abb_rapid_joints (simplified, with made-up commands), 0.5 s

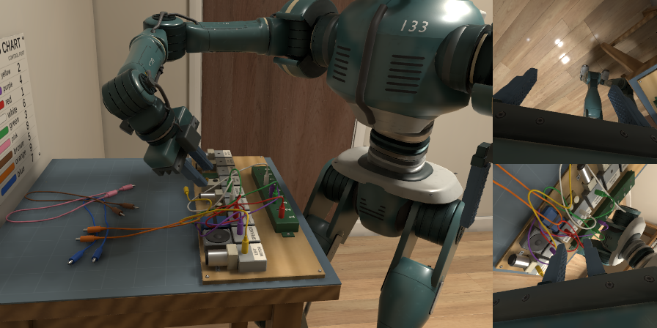R joints 89 34 -100 81 -56 103 -65, 400 -162 138, -64 9 -76, -72 -42 56, 26. L joints 100 74 -87 117 -82 100 -137, 379 334 227, 0 0 -100, 0 -100 0, 110. Torso joints 388. Base. Camera 862 368 444, -68 -63 -37, -69 72 5
T_ROB_R: MoveAbsJ [88.5,33.5,-99.9,80.8,-56.5,102.7,-64.8], v10, fine, tool0;
T_ROB_R: g_MoveTo 26.3;
T_ROB_L: MoveAbsJ [100.0,74.4,-87.5,117.0,-81.9,99.6,-136.6], v10, fine, tool0;
T_ROB_L: g_MoveTo 110.0;
Set_torso [388.2];
Set_base [0.0,0.0,0.0];

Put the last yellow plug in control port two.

T_ROB_R: MoveAbsJ [99.7,37.9,-119.4,98.8,-67.5,102.6,-25.4], v300, fine, tool0;
